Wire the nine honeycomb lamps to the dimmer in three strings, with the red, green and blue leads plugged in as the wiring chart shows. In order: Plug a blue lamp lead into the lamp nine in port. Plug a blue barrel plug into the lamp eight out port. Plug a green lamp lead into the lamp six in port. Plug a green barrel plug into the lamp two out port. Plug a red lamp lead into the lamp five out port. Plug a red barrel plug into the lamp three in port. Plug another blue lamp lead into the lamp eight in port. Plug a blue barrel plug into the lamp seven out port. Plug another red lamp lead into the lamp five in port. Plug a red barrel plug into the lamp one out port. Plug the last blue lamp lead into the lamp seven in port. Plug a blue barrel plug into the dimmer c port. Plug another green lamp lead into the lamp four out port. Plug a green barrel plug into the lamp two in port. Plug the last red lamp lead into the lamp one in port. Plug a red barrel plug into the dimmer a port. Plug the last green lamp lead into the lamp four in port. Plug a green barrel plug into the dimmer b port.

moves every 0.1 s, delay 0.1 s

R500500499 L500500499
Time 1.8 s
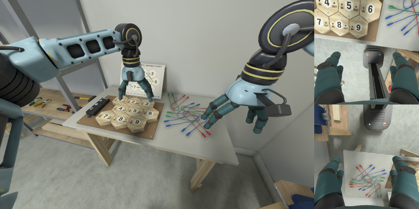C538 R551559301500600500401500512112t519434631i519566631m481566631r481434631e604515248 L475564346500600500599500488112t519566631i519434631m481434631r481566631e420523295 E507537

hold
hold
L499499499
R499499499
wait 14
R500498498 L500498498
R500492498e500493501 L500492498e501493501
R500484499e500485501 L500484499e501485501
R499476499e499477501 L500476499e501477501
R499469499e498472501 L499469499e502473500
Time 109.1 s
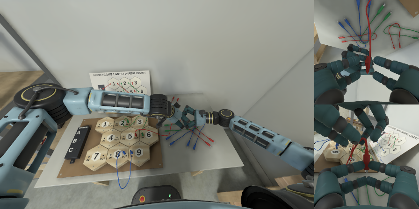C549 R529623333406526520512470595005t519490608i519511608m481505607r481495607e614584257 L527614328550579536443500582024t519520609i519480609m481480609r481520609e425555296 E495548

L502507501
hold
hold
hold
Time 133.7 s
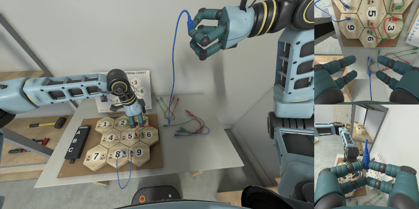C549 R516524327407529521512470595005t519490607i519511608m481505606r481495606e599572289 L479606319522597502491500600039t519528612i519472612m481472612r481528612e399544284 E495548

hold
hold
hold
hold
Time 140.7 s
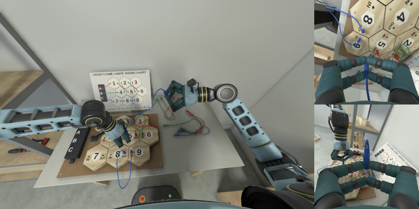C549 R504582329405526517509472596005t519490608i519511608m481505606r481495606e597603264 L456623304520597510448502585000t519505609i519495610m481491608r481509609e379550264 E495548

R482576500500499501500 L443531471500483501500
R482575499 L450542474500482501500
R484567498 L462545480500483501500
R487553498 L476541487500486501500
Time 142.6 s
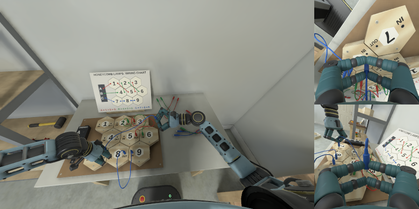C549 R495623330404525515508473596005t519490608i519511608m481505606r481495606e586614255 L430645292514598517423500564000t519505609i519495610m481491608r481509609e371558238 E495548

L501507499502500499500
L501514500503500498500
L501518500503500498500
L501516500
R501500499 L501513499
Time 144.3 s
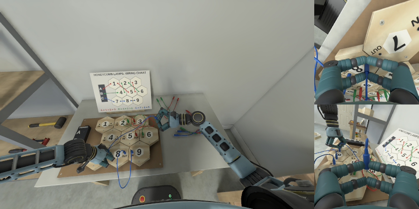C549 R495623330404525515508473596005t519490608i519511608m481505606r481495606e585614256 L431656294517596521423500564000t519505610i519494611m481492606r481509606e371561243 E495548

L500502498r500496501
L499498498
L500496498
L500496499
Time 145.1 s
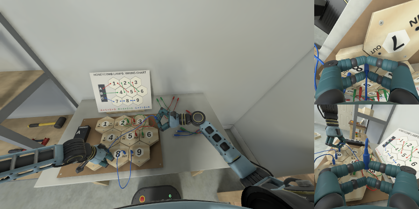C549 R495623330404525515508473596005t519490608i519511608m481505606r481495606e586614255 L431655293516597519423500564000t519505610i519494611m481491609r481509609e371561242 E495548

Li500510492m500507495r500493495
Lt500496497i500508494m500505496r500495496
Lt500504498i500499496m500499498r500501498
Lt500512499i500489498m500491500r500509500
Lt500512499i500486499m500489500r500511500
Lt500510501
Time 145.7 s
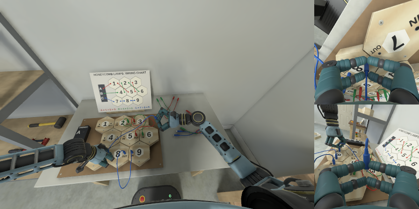C549 R495623329404525515508473596005t519490608i519511608m481505606r481495606e586614255 L431655293516597519423500564007t519513609i519489609m481487608r481513608e371561242 E495548

L500498499
L500495499i500497500
L500491499t500501500
L501482498
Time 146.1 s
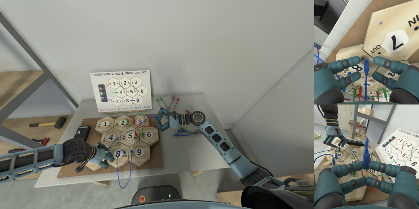C549 R495623330404525515508473596005t519490608i519511608m481505606r481495606e586614255 L431654293516597519423500564023t519520609i519480609m481480609r481520609e371560241 E495548

L501469499
L505455502502501499500
L512443505504503496500
L522438512506505493500
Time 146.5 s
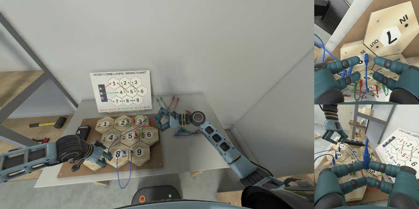C549 R495623329404525515508473596005t519490608i519511608m481505606r481495606e586614255 L431645293517597520423500564024t519520609i519480609m481480609r481520609e370559236 E495548

L533439519506506492500
L543444524506506492500
L550449527506506492500
L555454528506505493500
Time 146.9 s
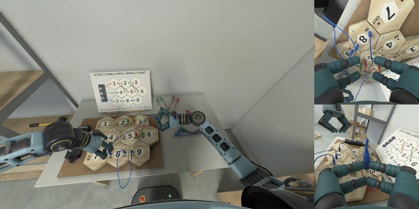C549 R495623330404525515508473596005t519490608i519511608m481505606r481495606e586614256 L440625299525593525427501568024t519520609i519480609m481480609r481520609e370556237 E495548

L558458529507505493500e514485555
L561463529507505493500e521484559
L563467530507505492500e526485558
L566473530507505492500e532489558
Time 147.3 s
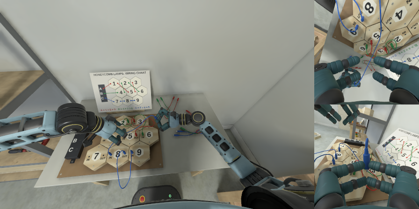C549 R495623329404525515508473596005t519490608i519511608m481505606r481495606e586614255 L459611309534589530431502573024t519520609i519480609m481480609r481520609e375552254 E495548

L568480529508505491500e535493554
L563488525508505492500
L551497517507505493500
L534501510506503494500
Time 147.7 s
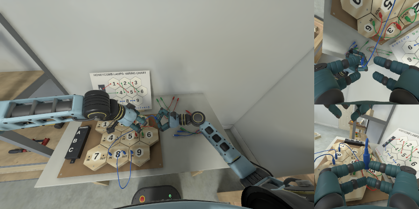C549 R495623329404525515508473596005t519490608i519511608m481505606r481495606e586614255 L480604318543584534436501577024t519520609i519480609m481480609r481520609e386549273 E495548

L518501504504502496500
hold
L502500499
hold
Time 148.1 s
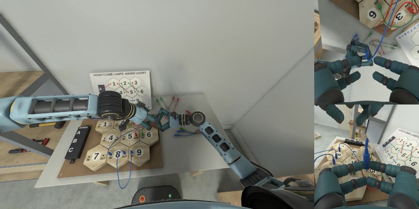C549 R495623329404525515508473596005t519490608i519511608m481505606r481495606e586614255 L489604321548580537438501579024t519520609i519480609m481480609r481520609e391551278 E495548

hold
L500500499
hold
L499500499
hold
L499500499
hold
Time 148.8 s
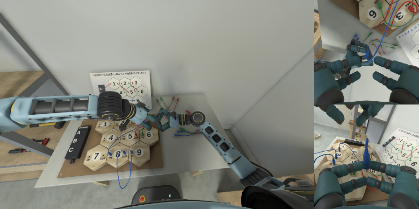C549 R495623329404525515508473596005t519490608i519511608m481505606r481495606e586614255 L489604321548580537438501579024t519520609i519480609m481480609r481520609e391551278 E495548

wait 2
L502507501
L505514503501500501500
L508523505
L509527507501499502500
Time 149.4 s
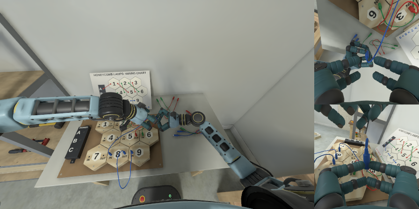C549 R495623329404525515508473596005t519490608i519511608m481505606r481495606e586614255 L490606322548580537438500579024t519520609i519480609m481480609r481520609e391552279 E495548

L509525506e512508511
L507520505e509507508
L504512502
L502507501
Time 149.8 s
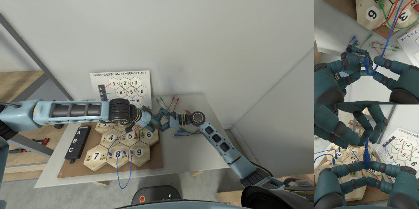C549 R495623329404525515508473596005t519490608i519511608m481505606r481495606e586614255 L493615324546580538438499578024t519520609i519480609m481480609r481520609e395555282 E495548

hold
hold
hold
L501501499501500500500t500495500i500505500m500505500r500495500
L501503500
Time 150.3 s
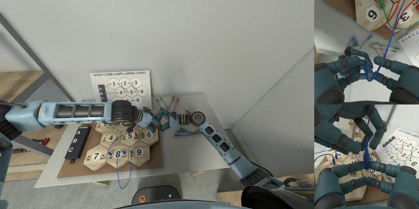C549 R495623329404525515508473596005t519490608i519511608m481505606r481495606e586614255 L493617325546580538438499578024t519520609i519480609m481480609r481520609e396556283 E495548

L501503500501501500500t500495500i500505500m500505500r500495500
Lt500495500i500505500m500505500r500495500
Lt500495500i500505500m500505500r500495500
Lt500495500i500505500m500505500r500495500
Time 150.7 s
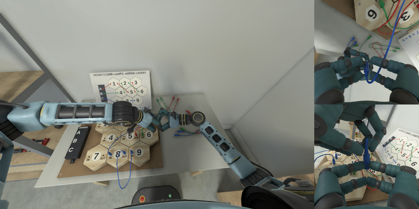C549 R495623329404525515508473596005t519490608i519511608m481505606r481495606e586614255 L493617325546580538438498579012t519514609i519486609m481486609r481515609e396557283 E495548

Lt500495500i500505500m500505500r500495500
Lt500495500i500505500m500505500r500495500
Lt500495500i500505500m500500501r500498500
Lt500495500i500505500m500499500r500501500
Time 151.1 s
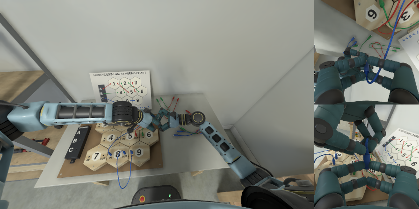C549 R495623329404525515508473596005t519490608i519511608m481505606r481495606e586614255 L493617325546580538438498579000t519507609i519492609m481491610r481509609e396557283 E495548

Lt500495500i500505500
Lt500495499i500506499
Li500507498
Lt500497497i500504496m500503498r500497498
Lt500495495i500507494m500505497r500495497
Lt500497496i500504495m500503498r500497498
R500499499500497499500t500504498i500494496m500495497r500505497 Lt500496496i500505495m500504498r500496498
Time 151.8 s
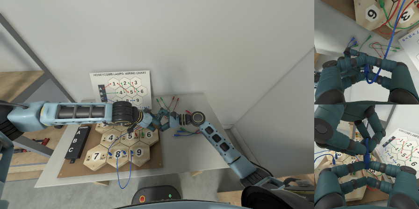C549 R495623329404525515508473596005t519490608i519511608m481505606r481495606e586614255 L493618325546580538438498579000t519504610i519493611m481491609r481509609e396557283 E495548

R500499498498493498500t500500499i500500499m500500499r500499500 Lt500494495i500508493m500506496r500494496
R500499498497492497500t500498500i500502500m500502500r500498500 Li500510493m500507495r500493495
R500500499498494498500t500496500i500504500m500504500r500496500
Rt500491500i500509500m500511500r500489500
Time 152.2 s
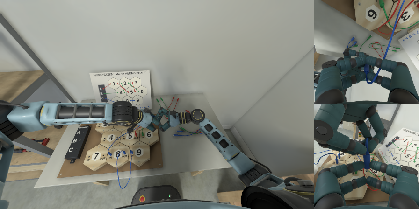C549 R495623329404527507500476597010t519488608i519514608m481508607r481492607e585613258 L493618325546580538438498579000t519504610i519493610m481491608r481508608e396557283 E495548

Rt500491500i500509500m500511501r500489501 Lr500494496
Rt500495500i500504500m500509501
Rm500505501r500495501
Rm500503501
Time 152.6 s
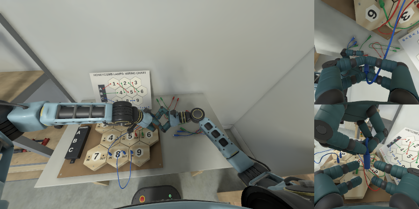C549 R495623329404527506499476597025t519480608i519521608m481519608r481481608e585613259 L493617325546580538438498579000t519504610i519493610m481491608r481508608e396557283 E495548

Rt500500501
Ri500500501r500499501
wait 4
R499500498
hold
hold
hold
R507497499 L491498496498499501500
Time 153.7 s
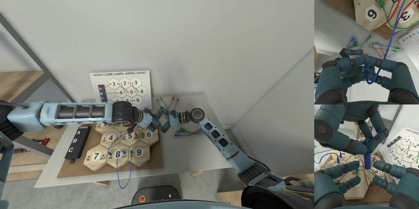C549 R495623329404527506499476597025t519480609i519521609m481520609r481480609e585613259 L493618325546580538438498579000t519504610i519493610m481491608r481508608e396557283 E495548

R515495498 L481497493496498502500
R528491497 L463496486495496504500
R537490497503499498500 L449496479493496505500e467489469
R537498497518493491500 L440497473493495506500e462490458
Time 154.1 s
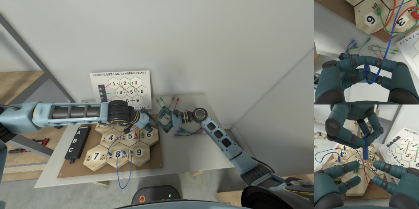C549 R501622328404527506499475597025t519480609i519521609m481520609r481480609e590611256 L486617322543583536436500577000t519504610i519493610m481491608r481508608e389555277 E495548

R531509498534486482500 L437499470493496506500e462493451
R525517499545479475500 L436503469493496506500e463497445
R522520500549475472500 L436505469493496505500
R520521499549470472500 L436509468493496505500
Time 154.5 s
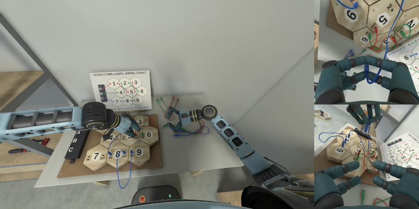C549 R511625328411544505477444579025t519480609i519521609m481520609r481480609e596606258 L464617314536588532432501574000t519504610i519493610m481491608r481508608e377553259 E495548

R519522499547466472500 L437512467494496505500
R517522499544462472500 L438516467494497506500
R516522500541459472500 L439520467494496506500
R514522500538456472500 L442527469493496506500
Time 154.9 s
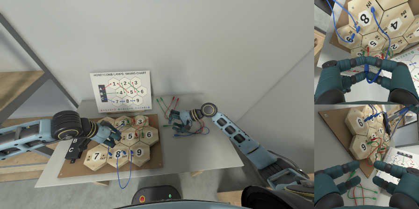C549 R517633328425566504438428532025t519480609i519521609m481520609r481480609e599603261 L446621305531591528430502571000t519504610i519493610m481491608r481508608e371555242 E495548

R512522500535453472500 L445534470493496506500
R510522500531451472500 L453544474493495507500
R509523499527448473500 L461550478493495507500
R507523500523446473500 L475546485494496506500
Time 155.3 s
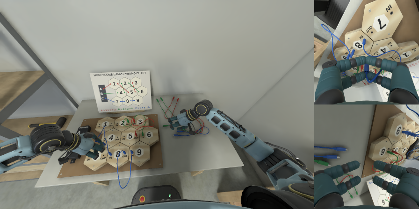C549 R522641328449586503419452466025t519480609i519520609m481520609r481480609e599599268 L427631295524594523426503567000t519504610i519494610m481491608r481508608e370557225 E495548

R506523500519445473500 L486537491496497505500
R504523500515443474500 L494522496
R502522499510444475500
R501518499506453479500
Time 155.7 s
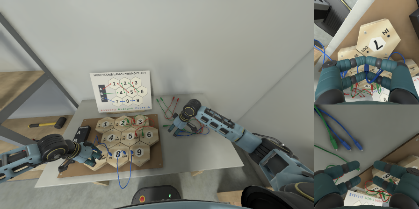C549 R524649328477597501450488414025t519480609i519520609m481520609r481480609e594597276 L420645291518597518423502564000t519504610i519493610m481491608r481508608e370558226 E495548

R501513499503465484500
R501507499502480490500
hold
R501500499500497499500
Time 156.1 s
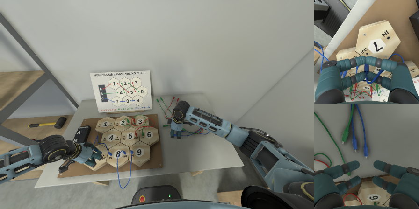C549 R525655328498600500493500400025t519480609i519521609m481520609r481480609e588596283 L420646291517597518423502564000t519504610i519493610m481491608r481508608e370558226 E495548

R500500499500499500500
hold
hold
hold
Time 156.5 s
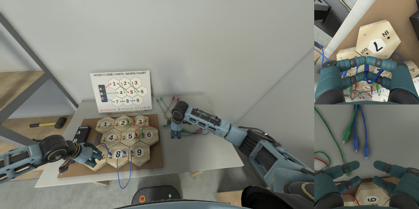C549 R525655328498600500495500400025t519480609i519521609m481520609r481480609e588596283 L420646291517597518423502564000t519504610i519493610m481491608r481508608e370558227 E495548

hold
hold
R502499499 L502499499
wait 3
R500509497 L501506500
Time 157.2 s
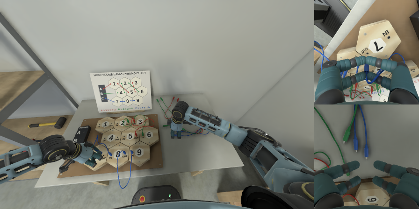C549 R525655328498600500495500400025t519480609i519521609m481520609r481480609e588596283 L420646291517597518423502564000t519504610i519493610m481491608r481508608e370558227 E495548

R499518496500499500500 L501512501499500501500
R498530495 L501516501
R498536495 L501516500
R499533496 L501513499
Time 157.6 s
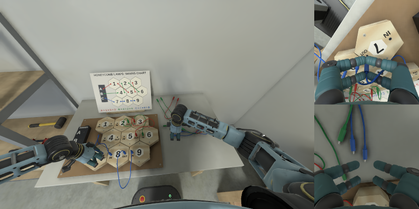C549 R524661327499600500496499400025t519480609i519521609m481520609r481480609e587597282 L421650292517597517423502564000t519504610i519493610m481491608r481508608e370558230 E495548

R500526496 L501509498
R501518496 L501506499
R501513495 L501505499
R501508491 L500505499
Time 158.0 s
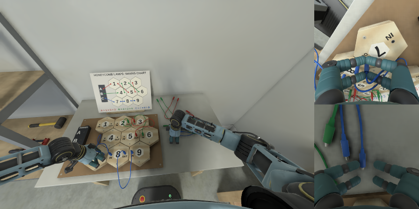C549 R524671326499600500496500400025t519480609i519521609m481520609r481480609e585600281 L421653292517597517423502564000t519504610i519494610m481491608r481508608e370559232 E495548

R500505489 L500506499
R500503492 L501508499
R501503498 L501511499
L500514499t500495497i500507496m500504499r500496499
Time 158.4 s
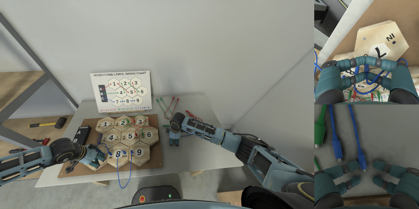C549 R524672324499600500496500400024t519480609i519520609m481520609r481480609e585601280 L421654292517597518423501564000t519504610i519494610m481491607r481508606e370560233 E495548

R501502502 L500517499t500496497i500506496m500503500r500497500
L500517500r500497502
L499516500t500496497
L499511500
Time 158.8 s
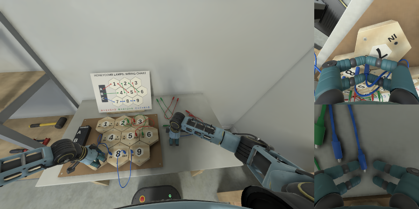C549 R524672325498600500496500400023t519480609i519520609m481520609r481480609e584601281 L421656293517596520423501564000t519504610i519493610m481491603r481508602e370560235 E495548

L498507500m500504504
L498503500
L499500501
R500502501
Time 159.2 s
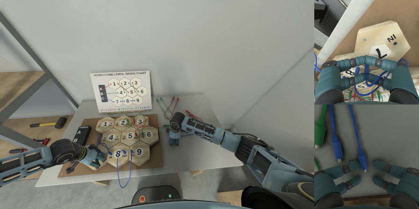C549 R524672325499600500496500400023t519481609i519520609m481520609r481480609e585601281 L420655292517597519423501564000t519504610i519493610m481491605r481508605e370560233 E495548

R500502501500499501500
hold
Ri500501502
Rt500498502
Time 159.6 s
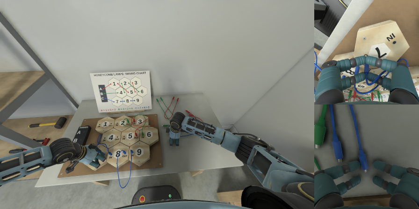C549 R524672325498600500496500400023t519481608i519520608m481520609r481480609e585601281 L421654292517597518423501564000t519504610i519493610m481491607r481508606e370560233 E495548

hold
Ri500500502
L500503499
L500501500
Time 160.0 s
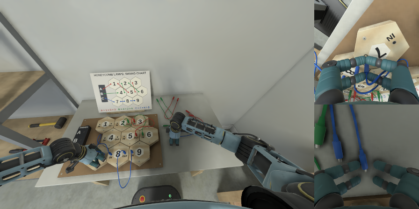C549 R524672325498600500496500400023t519481609i519520609m481520609r481480609e585601281 L421654293517597518423501564000t519504610i519493610m481491607r481508606e370560234 E495548

L500498500
Rt500497502 L500494500m500504499
L501489500t500495497i500507495m500505498r500496499
L501484500t500495496i500508494r500495497
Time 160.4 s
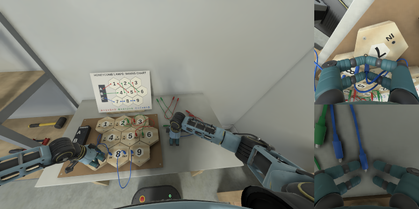C549 R524671325498600500496500400023t519481609i519520609m481520609r481480609e585601280 L421653292517597517423502564000t519504610i519493610m481491609r481509608e370559232 E495548

L501481500t500494496m500506496r500494496
L501482500i500509494
L501486499t500494495i500509493m500507495
Rt500497502i500501502 L501490499
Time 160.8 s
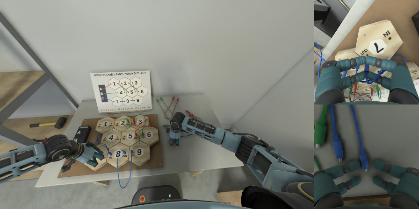C549 R524671325498600500496500400023t519480609i519520609m481520609r481480609e585601280 L421647292517597517423502564000t519504610i519493610m481491609r481508608e370558230 E495548

hold
Lt500494496r500494496
L501499500
Rt500497502
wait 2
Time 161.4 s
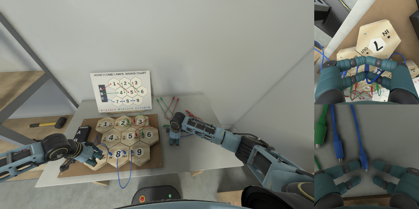C549 R524671325498600500497500400024t519480609i519520609m481520609r481480609e585601280 L421645292517597517423502564000t519504610i519493610m481491609r481508608e370558229 E495548

L500501500497500500500
L499503500494500500500
Rt500497502 L499507500
L500511500
L501514499
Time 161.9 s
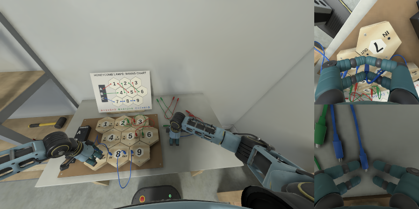C549 R524671325498600500497500400024t519480609i519520609m481520609r481480609e585601280 L420647292517598513423505564000t519504610i519493610m481491609r481508608e370558231 E495548

L501514499
L501512499
L501509500
L501507500
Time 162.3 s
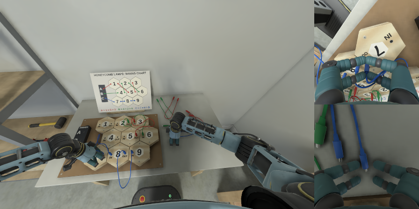C549 R524671325498600500497500400024t519480609i519520609m481520609r481480609e585601280 L420652292517598512423505564000t519504610i519493610m481491609r481508608e370559234 E495548

L501505500
L501504500
Ri500502502 L501503500
Rt500497502
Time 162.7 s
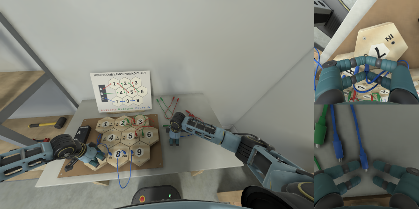C549 R524671325498600500497500400024t519480609i519520609m481520609r481480609e585601280 L420653292517598512423505564000t519504610i519493610m481492609r481508608e370560235 E495548

hold
hold
L500503499499500500500
L500505499
L501508499m500506496
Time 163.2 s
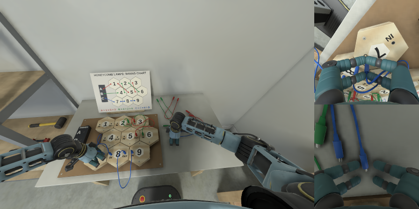C549 R524671325498600500497500400024t518480609i519520609m481520609r481480609e585601280 L420654292517598512423505564000t519504610i519493610m481492608r481508608e370560235 E495548

L501511499
L501514499
L500516499
L500517499t500496497i500507496m500503501r500497502
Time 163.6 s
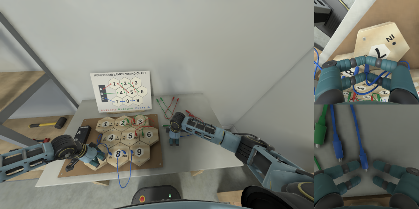C549 R524672325498600500497500400024t518479609i519520609m481520609r481480609e585601281 L420655293517598513423505564000t519504610i519493610m481491605r481508604e370560236 E495548

Li500506496r500498503
L499511500m500504503
Rt500499501 L499507500r500498505
Ri500503502 L499506501
